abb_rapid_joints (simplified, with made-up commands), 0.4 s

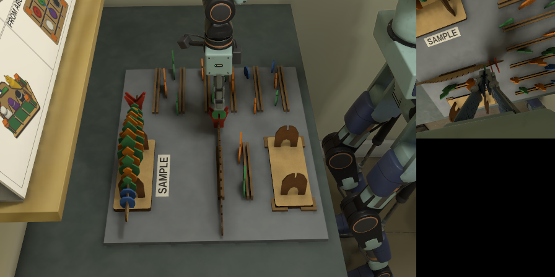R joints -23 40 -15 95 13 48 8, 547 106 139, -1 0 -100, -12 -99 0, 3. Torso joints 403. Base. Camera 672 1150 1097, -6 -69 -72, -99 10 -1
MoveAbsJ [-22.5,39.9,-15.3,94.7,13.4,47.7,8.1], v10, fine, tool0;
g_MoveTo 2.9;
Set_torso [403.4];
Set_base [0.0,0.0,0.0];

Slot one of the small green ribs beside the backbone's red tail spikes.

MoveAbsJ [-22.3,41.4,-14.6,94.6,13.3,46.0,7.0], v40, fine, tool0;
g_MoveTo 0.0;
